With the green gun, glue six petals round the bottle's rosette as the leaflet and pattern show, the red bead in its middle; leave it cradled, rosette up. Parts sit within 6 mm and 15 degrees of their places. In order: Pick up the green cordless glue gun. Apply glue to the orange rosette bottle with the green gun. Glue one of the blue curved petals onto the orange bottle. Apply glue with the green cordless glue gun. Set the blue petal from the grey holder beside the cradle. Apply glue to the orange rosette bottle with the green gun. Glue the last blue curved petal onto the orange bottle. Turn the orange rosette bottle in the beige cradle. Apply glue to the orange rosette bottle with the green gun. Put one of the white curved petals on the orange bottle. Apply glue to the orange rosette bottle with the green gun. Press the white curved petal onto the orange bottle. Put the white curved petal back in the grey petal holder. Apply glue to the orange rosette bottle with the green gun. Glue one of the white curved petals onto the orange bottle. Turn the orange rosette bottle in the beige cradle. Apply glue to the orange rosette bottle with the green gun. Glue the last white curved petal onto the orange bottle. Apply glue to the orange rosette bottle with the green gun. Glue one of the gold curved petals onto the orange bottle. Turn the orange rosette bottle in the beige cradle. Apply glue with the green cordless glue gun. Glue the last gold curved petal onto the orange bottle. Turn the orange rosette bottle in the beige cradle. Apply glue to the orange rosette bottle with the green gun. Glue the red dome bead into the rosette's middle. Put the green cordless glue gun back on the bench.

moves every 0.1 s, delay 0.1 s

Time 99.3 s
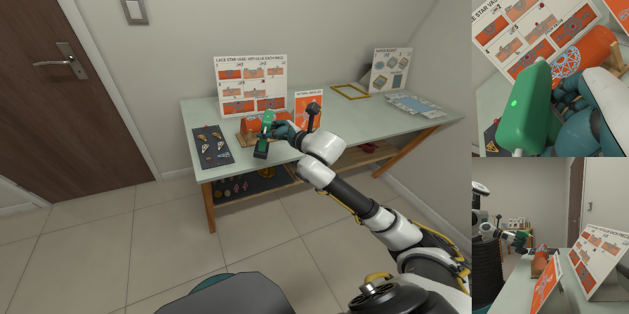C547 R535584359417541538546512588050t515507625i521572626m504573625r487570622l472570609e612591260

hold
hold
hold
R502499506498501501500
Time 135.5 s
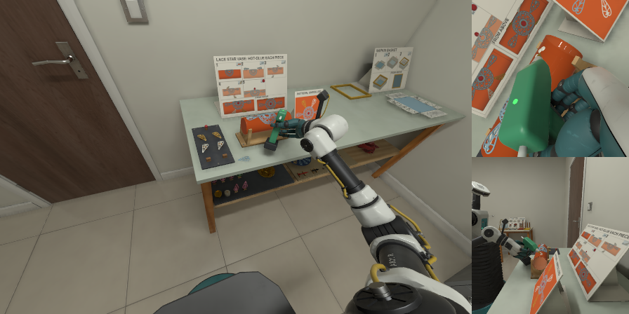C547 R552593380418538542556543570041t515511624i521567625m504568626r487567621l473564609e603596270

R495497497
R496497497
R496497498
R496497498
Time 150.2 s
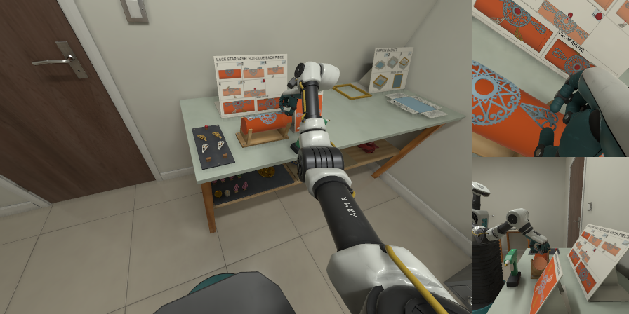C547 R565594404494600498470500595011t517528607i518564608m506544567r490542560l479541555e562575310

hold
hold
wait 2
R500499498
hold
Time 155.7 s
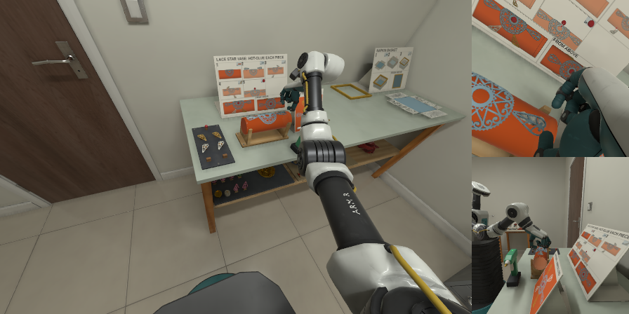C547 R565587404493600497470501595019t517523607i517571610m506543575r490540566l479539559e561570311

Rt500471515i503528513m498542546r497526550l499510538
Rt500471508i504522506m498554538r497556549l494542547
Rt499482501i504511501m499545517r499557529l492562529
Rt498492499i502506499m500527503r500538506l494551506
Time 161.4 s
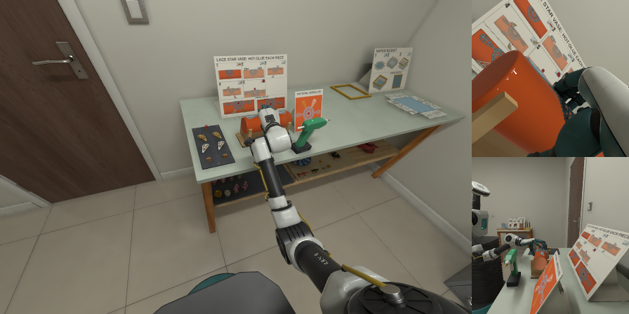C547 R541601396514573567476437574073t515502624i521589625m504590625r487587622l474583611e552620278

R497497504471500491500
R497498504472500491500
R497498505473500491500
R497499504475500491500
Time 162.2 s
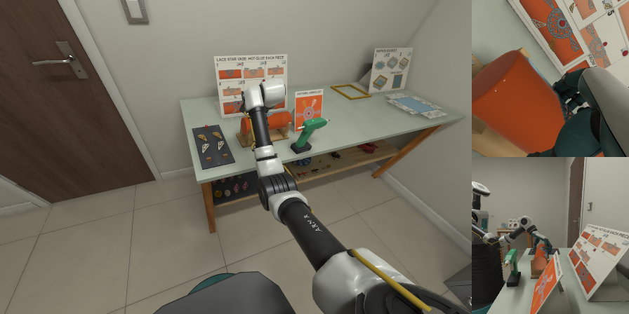C547 R541601397533594508469503595073t515501624i521589625m504589625r487587622l473584611e537594303

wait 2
Rt501509500i500496500m500497500r500498500l499503499
Rt500501500i500501500m500499500r500500501l500500501
Rt500498500i500502500m500502500r500502500l500502499
Rt500496500i500504500m500505500r500505500l500504499
Rt500491500i500511500m500512500r500514499l500511497
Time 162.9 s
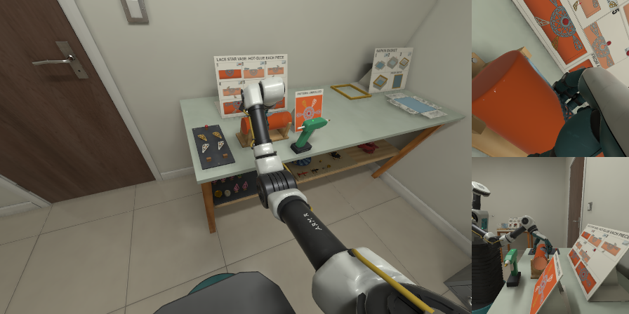C547 R541601397534594507469504595076t515500624i521591625m504590625r487588622l473584611e537593303

Rt500490499i500511500m500513500l499513495
Rt500494500m500508500r500510500l499512495
Rt500499500i500502500l499508497
Rl499507497
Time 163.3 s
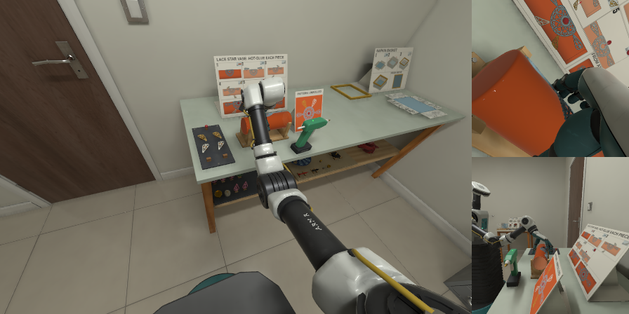C547 R541602397534594507469504595096t515490623i521603625m504603625r487603621l473597606e537593303

R499498499
R498496499
R497492499
R495485498
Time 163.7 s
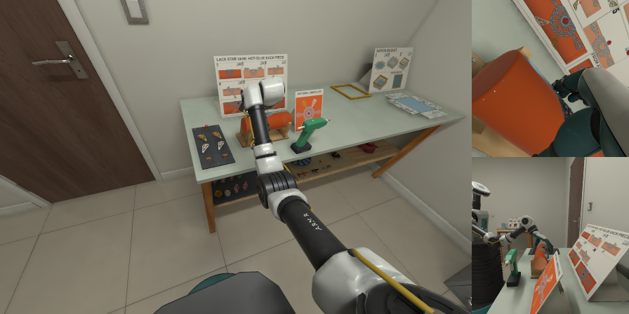C547 R541601397534594507469504595096t515490624i521603625m504603625r487604622l472601604e537593303

R493478498
R492476497
R493480497
R496487498
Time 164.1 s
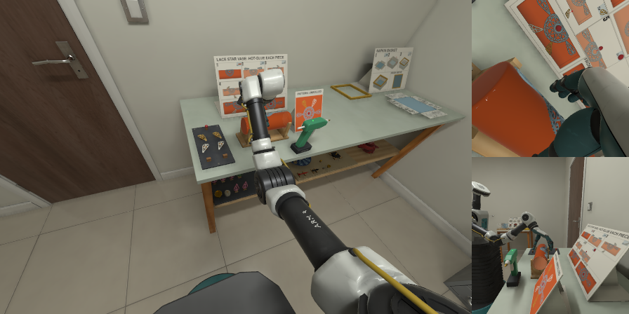C547 R539595396534594507469504595096t515490624i521603625m504603625r487604622l472601604e535590305

R498494499
hold
hold
R500492497501503502500t500512501i500490500m500488500r500489500l500496502
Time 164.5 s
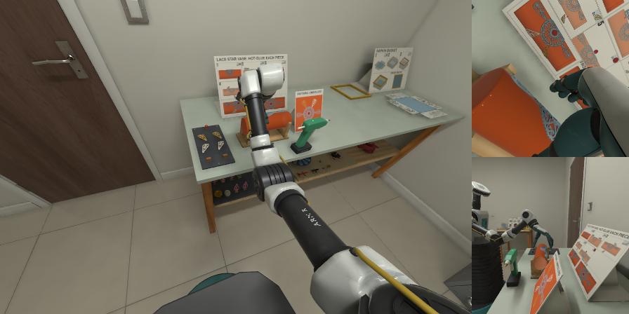C547 R538592396534594507469504595096t515490624i521603625m504603625r487604622l472601604e534588305

R502485495503507504500i500489500
R511476491507517510500t500505501i500496500m500501500r500495500
R521473487512527516500t500505500i500499500m500501500r500497500l500496502
R532473483517536522500t500501499i500498500m500497500
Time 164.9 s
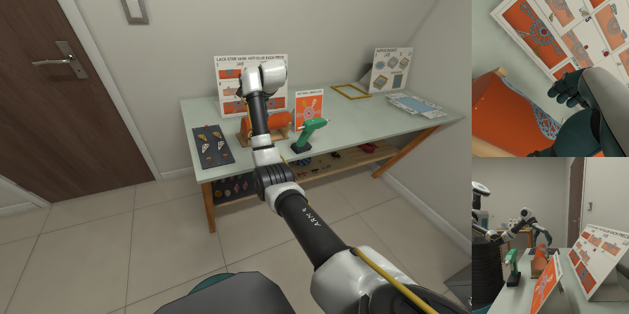C547 R540586394526596509484496599081t515500625i521594626m504597626r487595622l472596607e537590305

R538476479521541527500t500500499m500496500
R542481476525542530500i500501500m501500500
R543485475528540531500t500506500i500497500m500498500
R541490475528536530500t500501500i500501500m500500499
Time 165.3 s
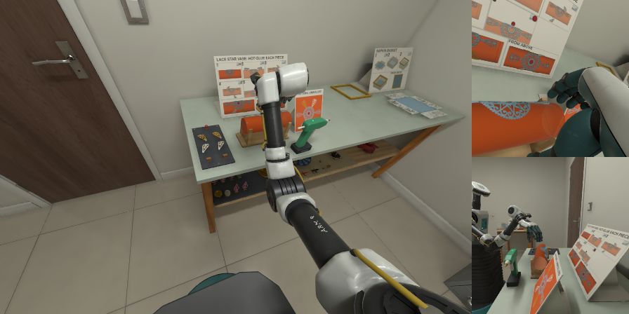C547 R552578388503596528536473589077t515501624i521592626m504594626r487592622l472593608e546598300

R539492475529532530500t500507501i500497500m500498500
R537494475528528528500t500498500i500501500m500499500
R535495475528524527500
R534497476527521526500
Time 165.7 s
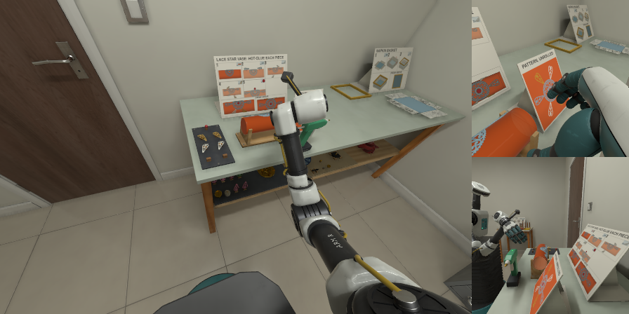C547 R568575380489575565581469550070t515506625i521590626m504592625r487592622l472593608e566609287

R533501477526519524500
R530515482521515522500
R527531489516510520500
R522543495509505516500
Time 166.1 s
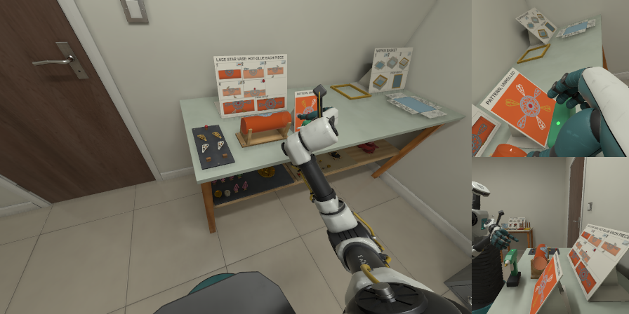C547 R581576372489544589598487518074t515503625i521591626m504592625r487592622l472593608e590610270

R517548499504501512500
R509539500500500507500
R505528500498500503500
R502519501t486503501
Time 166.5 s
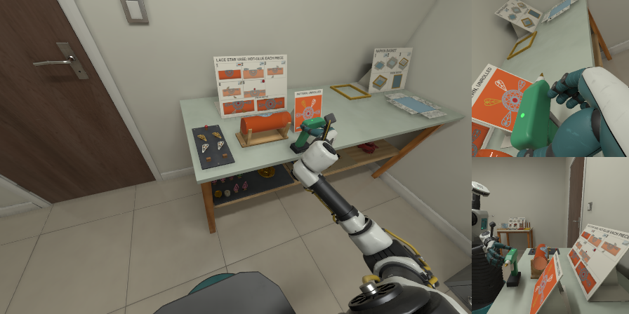C547 R587591372486532593599503514077t530500624i521591626m504592625r487592622l472593608e603604258

Rt478504501
R502510503t473505502
Rt469507501
Rt467508501
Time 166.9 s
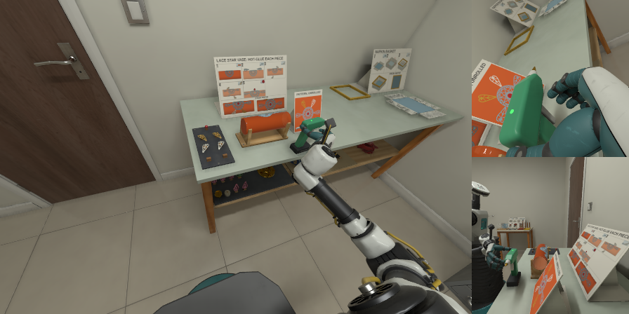C547 R588594372484532593599506515079t538497622i521591626m504592625r487592622l472593608e605604257

Rt464510501
R502512501497500496500t462511500
R503519499496499496500t462512500
R502525496495497496500t461513500
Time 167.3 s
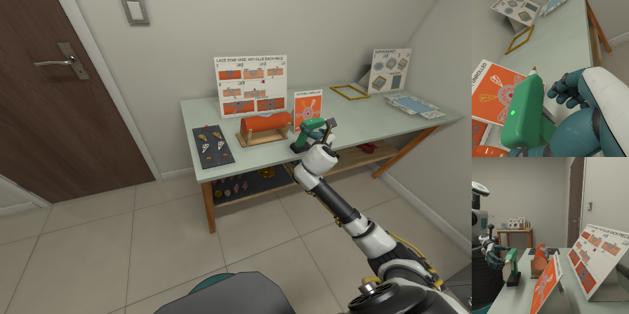C547 R587594372483531593599507516079t536497622i521591626m504592625r487592622l472593608e605603257

R501530492494497497500t459515500
R503527491493497497500t456518500
R509517496494499494500t452522501
R516507502496501492500t450525501
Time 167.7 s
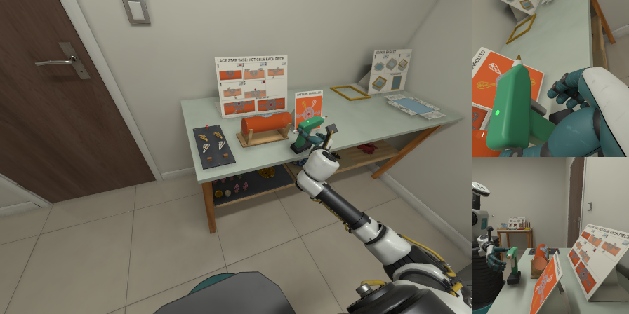C547 R586598369477533591597510521085t545491620i521591626m504592625r487592622l472593608e612598254

R521505507498503491500t451526501
R520505507499503491500t452527501
Rt452526500
Rt452524500
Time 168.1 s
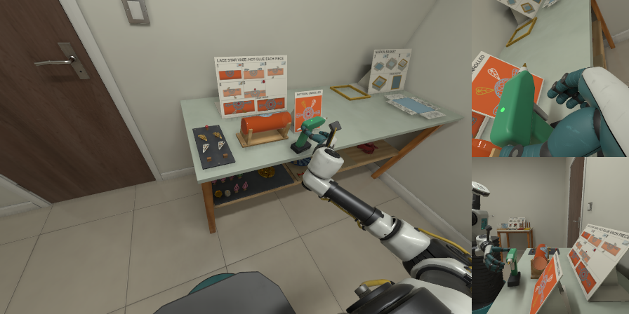C547 R589596371479534592598507520079t545497621i521591626m504592625r487592622l472593608e616590256

Rt453524500
R508512499t453524500
Rt453524500
hold
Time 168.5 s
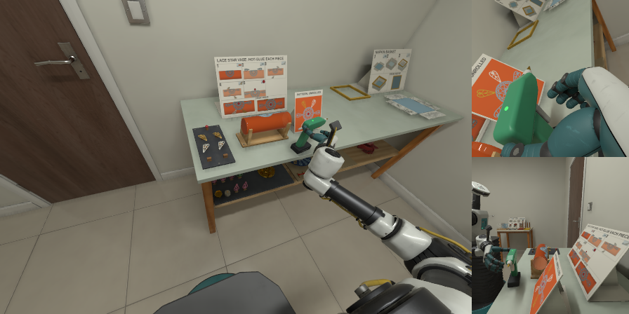C547 R590595371479534592598505520078t545499621i521591626m504592625r487592622l472593608e616589256

hold
R508510499497502495500t453525500
R507507498497503495500
R507503498497505495500
R506500497498506495500t455526500
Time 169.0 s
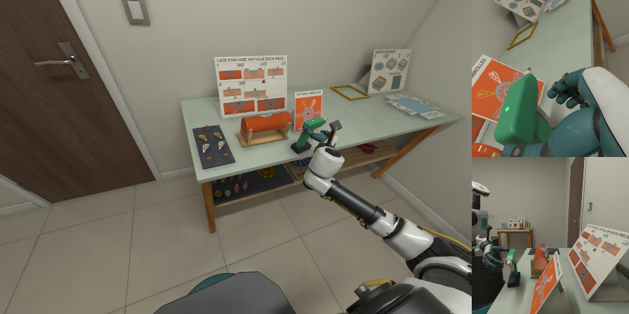C547 R590595371480534592598505520077t542499621i521591626m504592625r487592622l472593608e617589256

R506497497498507495500
R506497497497507495500
R505498498497506495500t469522498
R504500498497504496500t471520497
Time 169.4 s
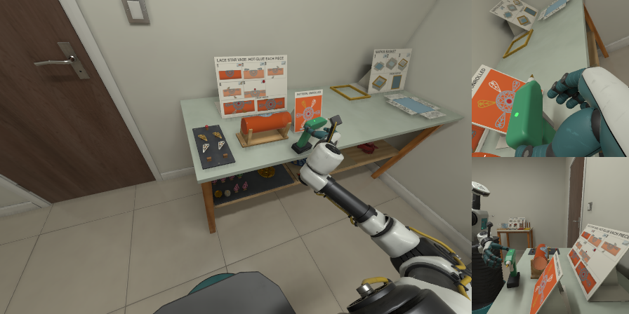C547 R590590370486534593599504513072t528505625i521591626m504592625r487592622l472593608e612595257

R503502498498503496500t471517496
Rt472513496
Rt501491501
Rt511482503
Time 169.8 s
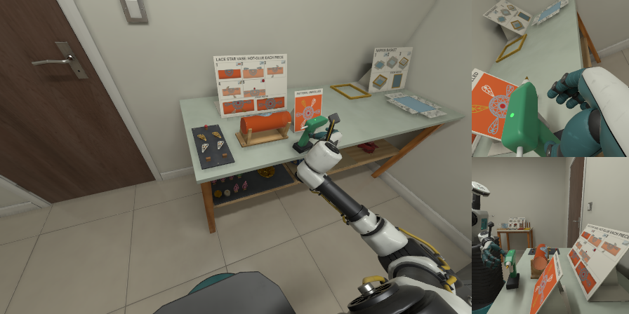C547 R591591369491536593600502509054t498523621i521591626m504592625r487592622l472593608e608599257

Rt513483503
Rt512489501
hold
B500500492
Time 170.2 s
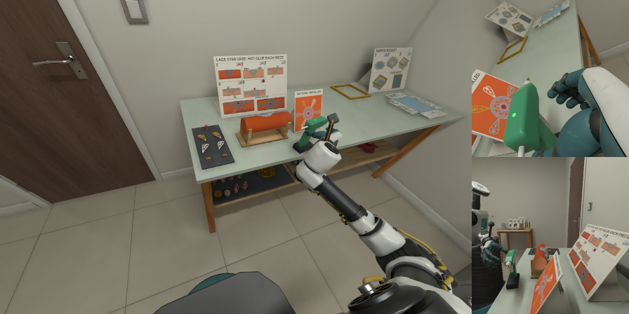C547 R591590369491536593600501509072t511505625i521591626m504592625r487592622l472593608e608600257

B500500479
B500500469
B500500472
B500500485
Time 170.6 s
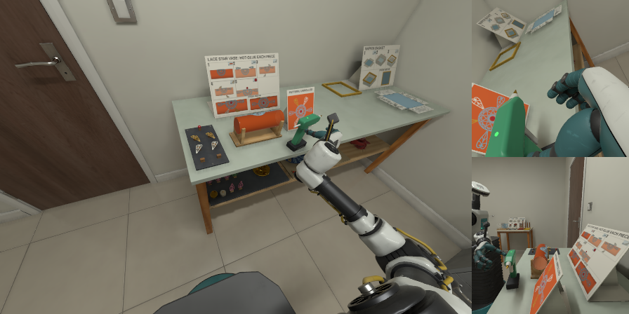C547 R591590368492536593600501509074t515502625i521591626m504592625r487592622l472593608e608600257

hold
hold
hold
hold
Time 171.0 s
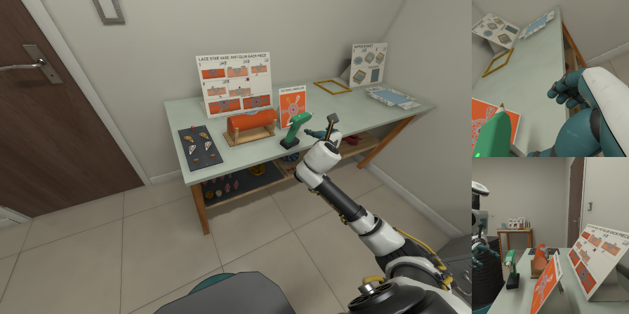C547 R591590369491536593600501509074t515502625i521591626m504592625r487592622l472593608e607600257

hold
R496499502500496500500
R492501506501492501500
R488504511501486502500
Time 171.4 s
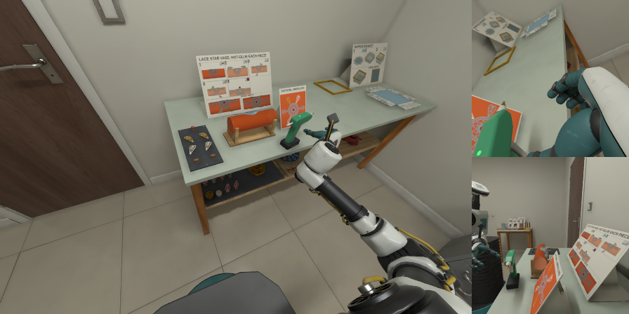C547 R590590369488536593599501512074t515502625i521591626m504592625r487592622l472593608e608599257

R484506514501482502500
R483507516501482501500
R484509517500484501500
R487510516500490501500
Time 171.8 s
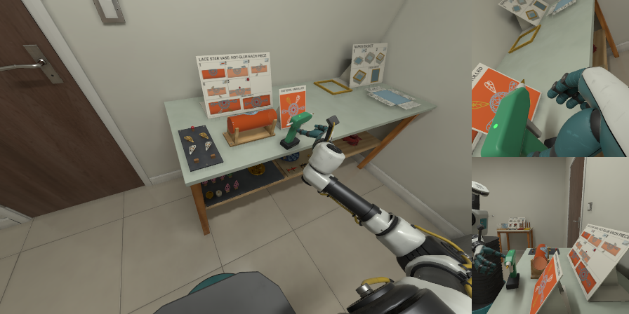C547 R583594375468534588594503534074t515502625i521591626m504592625r487592622l472593608e614591256

R490509515
R491508514
R492506513
R493504512
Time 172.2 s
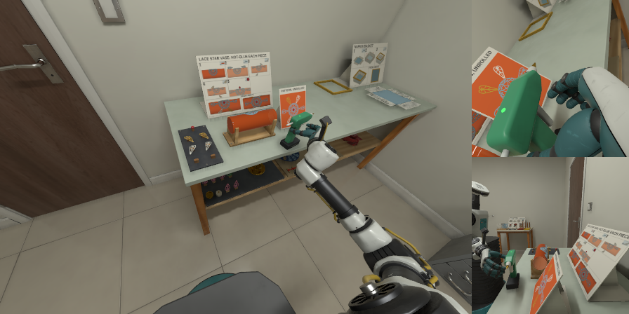C547 R580598382462534586592503539074t515502625i521591626m504592625r487592622l472593608e603604258

R493503512
R494502510
R495502507
R498500503500500500500
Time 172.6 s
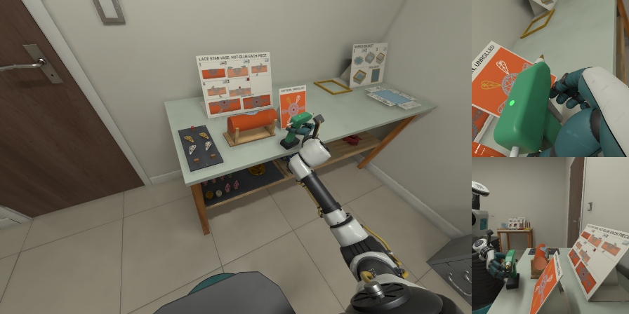C547 R578600386462534586592503540074t515502625i521591626m504592625r487592622l472593608e594611262

hold
hold
Rt500503500i500497500m500495500r500496500l500495501
hold
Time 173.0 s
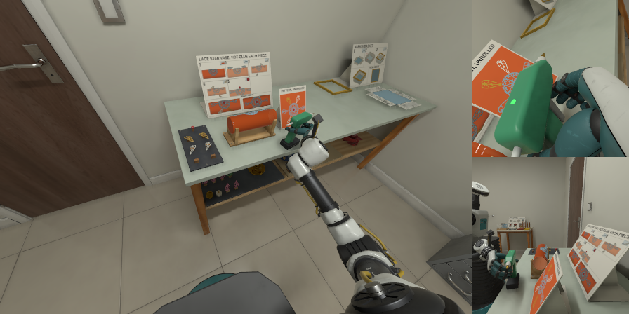C547 R577600387462534586592503540074t515502625i521591626m504592625r487592622l472593608e592612263

Rt500503500i500497500m500495500r500496500l500494501
Rt500503500i500497500m500495500r500495500l500494500
Rt500503500i500496500m500495500r500495500l500494500
Rt500503500m500495500r500495500l500495500
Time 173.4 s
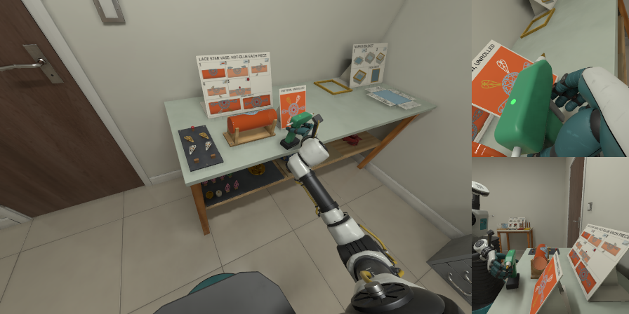C547 R577600387462534586592503540065t515506625i521587626m504585625r487586622l472584609e592612263

Rt500499500i500496500m500495500r500495500l500494500
Ri500496500m500495500r500495500l500494500
Ri500496500m500495500r500495500l500495500
Ri500496500m500495500r500495500l500494500
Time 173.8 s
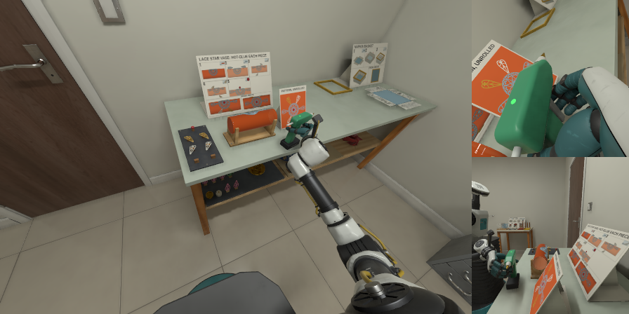C547 R577600387462534586592503540059t515506625i521582626m504578625r487580622l472577609e592612263

Ri500495500m500495500r500495500l500494500
Ri500495500m500495500r500495500l500495500
Ri500495500m500500499r500495500l500495500
Ri500494500m500501500r500494500l500495500
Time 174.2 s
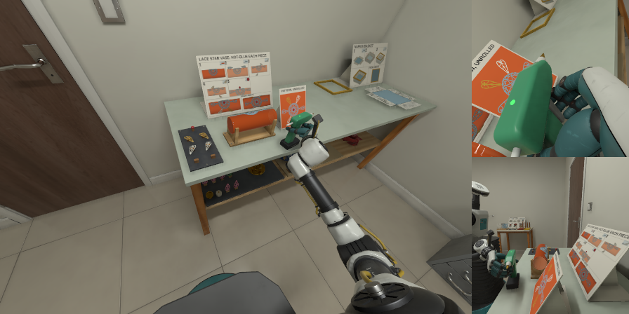C547 R577600387462534586592503540055t515505625i521577626m504574626r487573622l472570609e592612263

Ri500494500r500494500l500495500
Rt500501500i500498500r500499500l500503500
Rt500506500i500499499m500498499r500499499
hold
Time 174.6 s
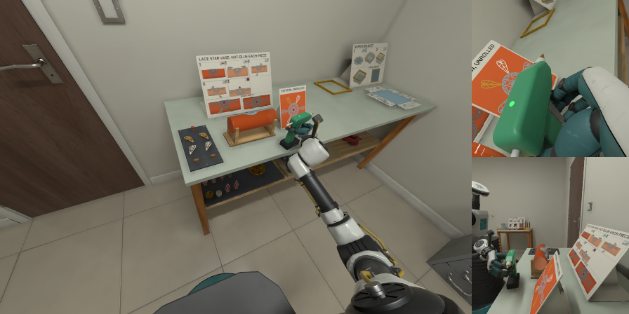C547 R577600387462534586592503540055t515504625i521573626m504575626r487570622l472568609e592612263

Rt500507500i500498500m500498500l500501500
Rt500505500i500497500
Rm500499500r501500500
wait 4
R500497498
hold
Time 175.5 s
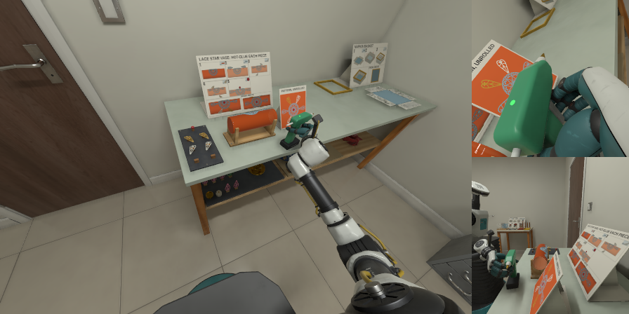C547 R577600387462534586592504540052t515506624i521573626m504573625r488571622l472570609e592612263

hold
hold
R499496499
R500493499
R500487498
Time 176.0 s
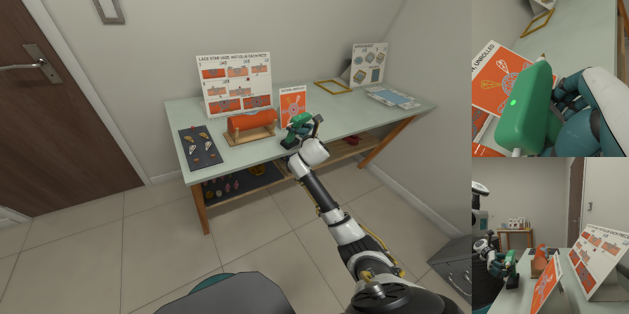C547 R577600387462534586592504539051t515506624i521573626m504573625r488571622l472570609e592612263

R498481498500499500500
R492476496499498501500
R484474494498497503500t502504500m500499500r499499500
R470477490495494505500
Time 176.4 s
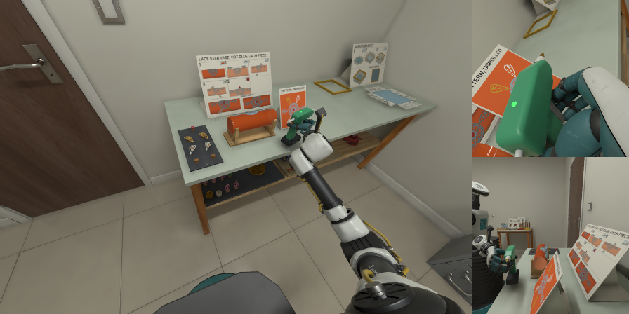C547 R576593386460535585591505541051t514507624i521572626m504573625r488571622l472570609e594610265

R458483487493491507500
R449487484491488509500t503506500i500495499m500496499r500498500l500497500
R445489483490486509500
R444490482490485509500
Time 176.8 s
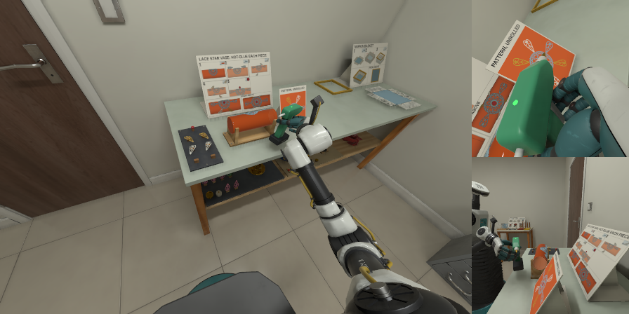C547 R559588381446538575584519551049t515507624i521572625m504572625r487570622l472569609e588612269

R443490482489484509500
R443490481489483509500
R443489481489482508500t501505500i500497500m500499500r501498500
R445491481489482508500
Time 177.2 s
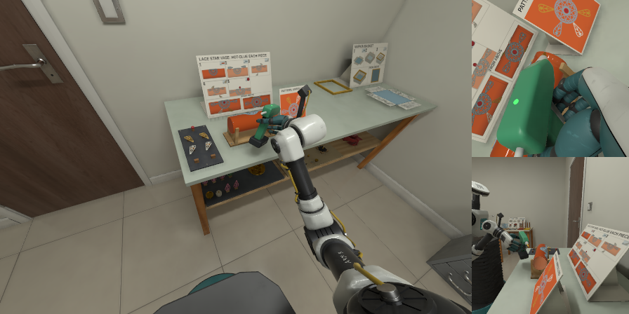C547 R536585374427539556568536564048t515508624i521571625m504572625r487570622l472567609e573615276

R449493482490483507500
R460498485492487505500
R472504490494491504500
R485507494496495502500
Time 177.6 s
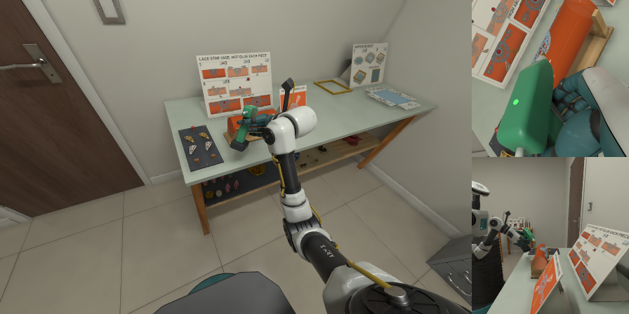C547 R517584367414538535551550570048t515508624i521571626m504572625r488569622l472567609e559616282

R494507497
R499503498
hold
R500498499
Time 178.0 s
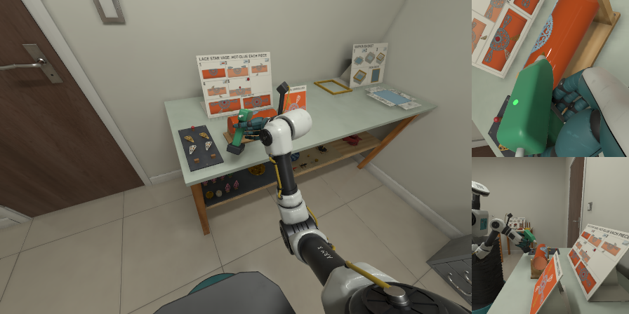C547 R514587366413538531548552571048t515508624i521571626m504572625r488570622l472567609e556617281

hold
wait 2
R498500500
R498502500
R497506502
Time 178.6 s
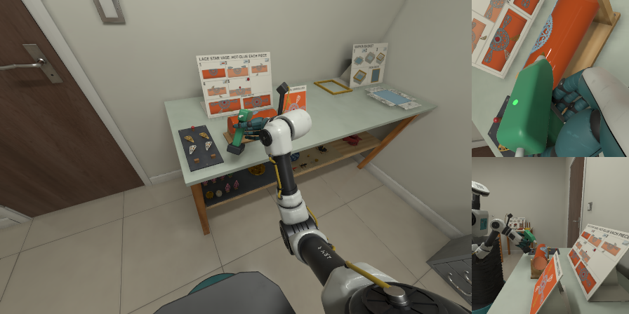C547 R514587367413538532548552571048t515508624i521571626m504572625r488570622l472567609e556617281

R496508502
R496507502
R497504501
R499501500
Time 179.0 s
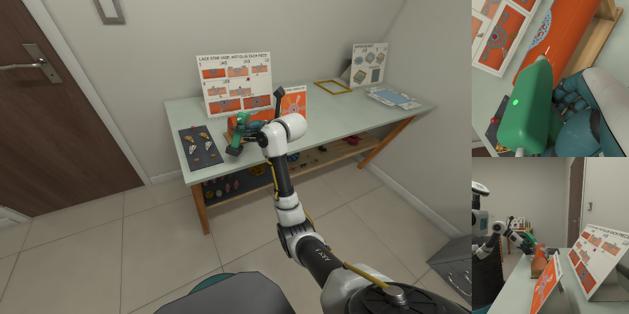C547 R513591368413537531548552571048t515508624i521571626m504572625r488570622l472567609e554619279

hold
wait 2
Rt503509500i500495499m500497499r500497499
Rt503514499i500493498m500496499r500496499
R499498498t503514499i500492498m500495499
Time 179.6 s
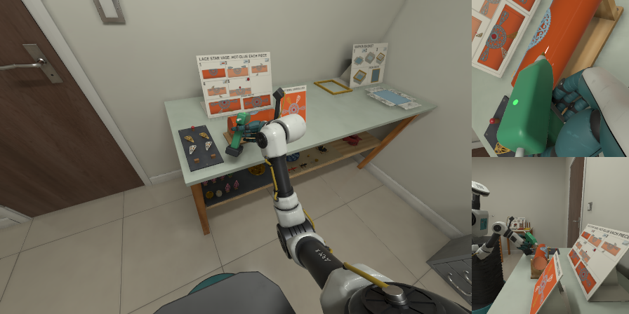C547 R513591368413538532548552571047t515509624i521571626m504572625r488569622l472567609e554619279

R499498497t503515499i500490498m500493499l501497500
R499499496t502513499i499490499m500493499r500496499
R499499496t502513499m500493499l500497500
R499499496t501514499
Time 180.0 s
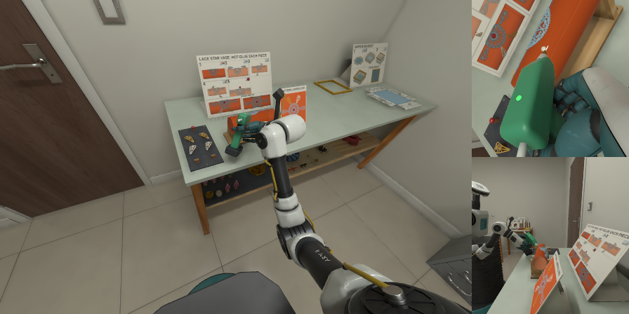C547 R513592367413538532548552571041t516513624i521568625m504569625r487568622l473565609e554619278

R499499495i500491498
R499499495
R499500496
R499500496
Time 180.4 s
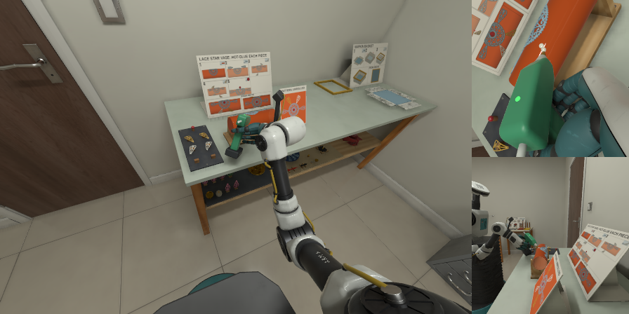C547 R513592366413538532548552571041t515512624i521568626m504569625r487567622l472564609e554620277

R499500496
R499499496
R499500496
R499500496
